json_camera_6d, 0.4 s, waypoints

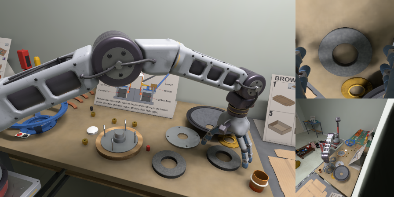R 272 179 656, -5 89 45, -70 -35 62, 126, tips 18 -74 147, 18 74 147, -18 74 147, -18 -74 147. Base. Camera 488, 5 -89 -45
{"arm": {"position": [0.272, 0.179, 0.656], "rotation": [-0.713, 0.285, -0.641, -0.700, -0.349, 0.623], "gripper": 0.126, "thumb": [0.018, -0.074, 0.147], "index": [0.018, 0.074, 0.147], "middle": [-0.018, 0.074, 0.147], "ring": [-0.018, -0.074, 0.147]}, "base": [0.000, 0.000, 0.000]}

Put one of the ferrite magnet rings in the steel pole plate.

{"arm": {"position": [0.276, 0.182, 0.665], "rotation": [-0.713, 0.286, -0.640, -0.699, -0.349, 0.623], "gripper": 0.126, "thumb": [0.018, -0.074, 0.147], "index": [0.018, 0.074, 0.147], "middle": [-0.018, 0.074, 0.147], "ring": [-0.018, -0.074, 0.147]}, "base": [0.000, 0.000, 0.000]}
